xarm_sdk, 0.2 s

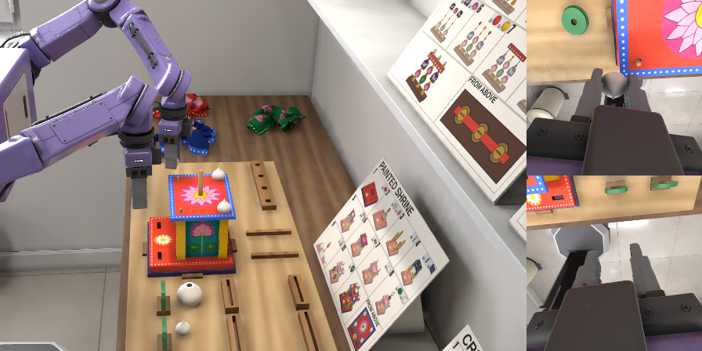R 433 -288 299, 0 0 -100, 17 -99 0, 39. L 484 33 208, -1 1 -100, -18 -98 -1, 30. Base. Camera 564 -1438 1012, 9 86 -50, 100 -7 6
right.set_servo_cartesian([432.7, -287.6, 299.1, 179.8, 0.0, 9.9])
right.set_gripper_position(352)
left.set_servo_cartesian([484.3, 33.1, 208.4, -179.7, 0.6, -10.3])
left.set_gripper_position(268)
base.move(0.0, 0.0, 0.0)

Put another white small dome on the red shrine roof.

right.set_servo_cartesian([432.4, -286.7, 299.2, 179.8, 0.0, 9.9])
left.set_servo_cartesian([498.7, 2.6, 202.3, -180.0, -0.1, -10.2])
left.set_gripper_position(10)
